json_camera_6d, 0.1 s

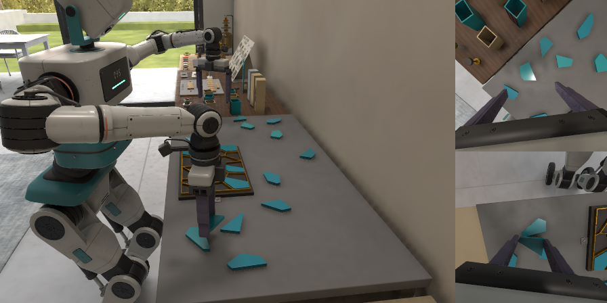R -49 167 777, 0 90 44, 12 -44 89, 69. L -60 -242 1431, 0 89 45, 89 20 -41, 128. Base. Camera 568, 0 -89 -45
{"right": {"position": [-0.049, 0.167, 0.777], "rotation": [-0.993, -0.050, 0.111, 0.122, -0.441, 0.889], "gripper": 0.069}, "left": {"position": [-0.060, -0.242, 1.431], "rotation": [0.453, -0.399, 0.797, 0.892, 0.201, -0.406], "gripper": 0.128}, "base": [0.000, 0.000, 0.000]}

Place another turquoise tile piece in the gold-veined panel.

{"right": {"position": [-0.039, 0.139, 0.833], "rotation": [-0.940, -0.155, 0.305, 0.342, -0.424, 0.839], "gripper": 0.059}, "left": {"position": [-0.060, -0.243, 1.431], "rotation": [0.453, -0.398, 0.798, 0.892, 0.200, -0.406], "gripper": 0.128}, "base": [0.000, 0.000, 0.000]}
